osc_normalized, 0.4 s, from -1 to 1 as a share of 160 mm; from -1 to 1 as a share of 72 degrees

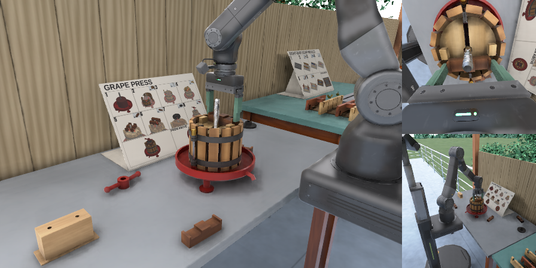R 458 84 197, 0 0 -100, 100 0 0, 97. Base. Camera -105 741 440, 67 -67 -34, -70 -71 2

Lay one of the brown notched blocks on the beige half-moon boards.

[0.003, 0.005, -0.022, 0.000, 0.000, 0.000, -0.59, 0.000, 0.000, 0.000]
